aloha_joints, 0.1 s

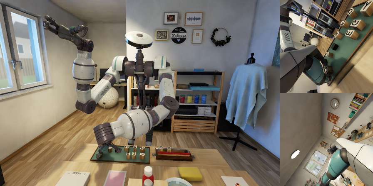R joints 65 16 -1 127 13 -75 101, 705 -222 710, 75 64 16, 63 -77 12, 119, tips 21 -14 152, 30 130 154, 6 130 155. L joints 75 11 -67 59 105 -99 -142, 674 -100 20, -3 -49 -87, 100 3 -5, 19, tips 21 -30 153, 22 -85 155, 9 -54 92. Torso joints 537. Base. Camera 1339 273 546, -95 -20 -22, -21 98 1
[1.307, 0.190, -1.177, 1.025, 1.830, -1.734, -2.470, 0.16, 0.021, -0.030, 0.153, 0.022, -0.085, 0.155, 0.009, -0.054, 0.092, 1.128, 0.286, -0.011, 2.216, 0.229, -1.304, 1.758, 1.00, 0.021, -0.014, 0.152, 0.030, 0.130, 0.154, 0.006, 0.130, 0.155, 0.537, 0.000, 0.000, 0.000]

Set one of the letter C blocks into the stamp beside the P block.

[1.307, 0.192, -1.177, 1.028, 1.829, -1.734, -2.469, 0.15, 0.021, -0.032, 0.153, 0.022, -0.084, 0.155, 0.009, -0.054, 0.092, 1.128, 0.285, -0.012, 2.216, 0.229, -1.304, 1.758, 1.00, 0.021, -0.014, 0.152, 0.030, 0.130, 0.154, 0.006, 0.130, 0.155, 0.537, 0.000, 0.000, 0.000]
